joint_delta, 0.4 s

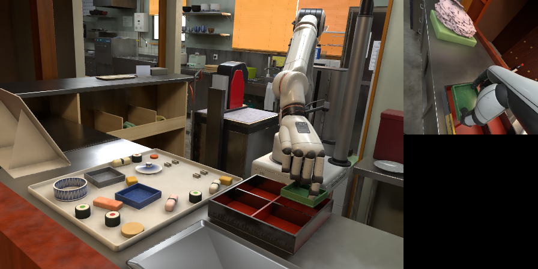R joints -18 -14 138 28 32 -64, 437 206 1017, 0 0 -100, 70 71 0, 40, tips 25 32 173, 21 125 178, 9 62 106, -14 57 94, -30 55 85. Torso joints 531. Base. Camera 1295 524 1407, -75 -60 -28, -64 77 5

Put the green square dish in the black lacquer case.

R503501498502502495560t501461499i499539489m500500501r500500501l501500500
